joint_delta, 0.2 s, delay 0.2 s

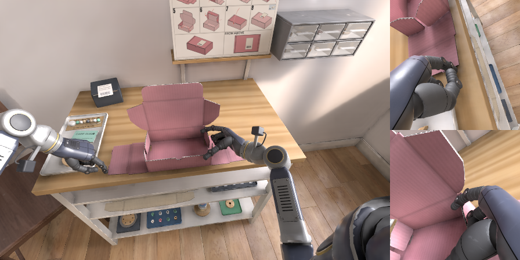R joints 73 11 -57 99 70 -59 21, 514 -155 835, 23 92 -30, 96 -26 -6, 78, tips 21 -27 116, 25 91 125, 5 40 64, -10 38 58, -22 37 54. L joints 49 65 -69 74 83 -89 -61, 511 244 802, -3 19 -98, -14 97 19, 0, tips 33 -78 94, 27 -104 124, 5 -40 64, -10 -37 59, -22 -37 54. Torso joints 473. Base. Head -14 46. Camera 107 -19 1335, 68 -17 -72, -24 -97 0

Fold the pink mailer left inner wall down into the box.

R498494498485504508478485t484507502i496500500m500500500r500500500l500500500 L539431544449574518386500t501500501i502493497m500500500r500500500l500500501 T499 B500500500
